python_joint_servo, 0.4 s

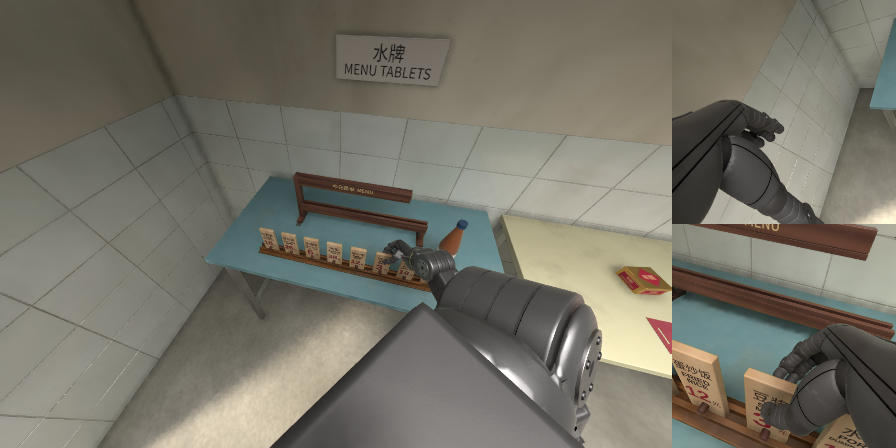R joints -32 13 35 119 33 -49 40, 340 -438 111, 44 32 -84, 60 -80 0, 22, tips 13 22 104, 18 56 105, 3 57 105, -10 55 102, -23 57 92. L joints -4 129 36 114 113 -69 45, 433 249 591, 0 0 -100, -100 0 0, 81, tips 13 10 103, 18 -89 104, 3 -90 105, -11 -90 102, -24 -88 86. Torso joints 730. Base. Head -39 47. Camera 113 -50 718, 53 -43 -73, -62 -78 0
right.servo_j([-0.564, 0.231, 0.619, 2.070, 0.581, -0.847, 0.700])
right.gripper.move(0.022)
right.move_thumb(0.013, 0.022, 0.104)
right.move_index(0.018, 0.056, 0.105)
right.move_middle(0.003, 0.057, 0.105)
right.move_ring(-0.010, 0.055, 0.102)
right.move_little(-0.023, 0.057, 0.092)
left.servo_j([-0.065, 2.259, 0.631, 1.985, 1.976, -1.204, 0.778])
left.gripper.move(0.081)
left.move_thumb(0.013, 0.010, 0.103)
left.move_index(0.018, -0.089, 0.104)
left.move_middle(0.003, -0.090, 0.105)
left.move_ring(-0.011, -0.090, 0.102)
left.move_little(-0.024, -0.088, 0.086)
torso.move(0.730)
base.move(0.000, 0.000, 0.000)
head.move(-0.673, 0.819)

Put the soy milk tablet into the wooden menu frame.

right.gripper.move(0.011)
right.move_thumb(0.013, 0.027, 0.104)
right.move_index(0.018, 0.048, 0.105)
right.move_middle(0.003, 0.049, 0.105)
right.move_ring(-0.010, 0.048, 0.102)
right.move_little(-0.023, 0.050, 0.092)
